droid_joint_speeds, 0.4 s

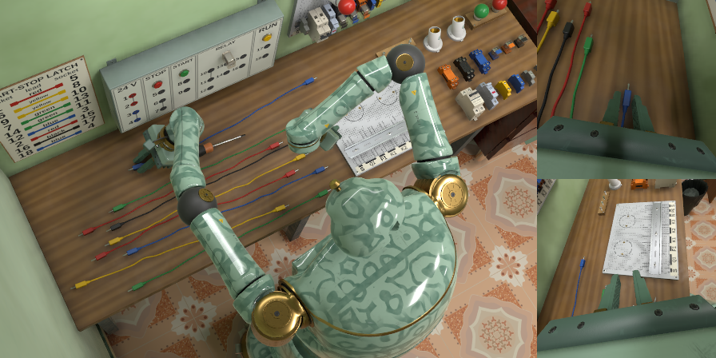R joints 124 23 -120 120 -134 130 -55, 421 -221 946, 10 -66 -74, -99 -15 1, 23. L joints 97 1 -128 42 -132 100 -87, 662 233 817, 15 65 -74, 97 -22 0, 21. Torso joints 256. Base. Camera 17 493 2606, 21 -27 -94, -60 -79 10

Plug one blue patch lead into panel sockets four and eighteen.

[0.00, 0.00, 0.00, 0.00, 0.00, 0.00, 0.00, 0.79, 0.00, 0.00, 0.00, 0.00, 0.00, 0.00, -0.01, 1.00, 0.000, 0.000, 0.000, 0.000]
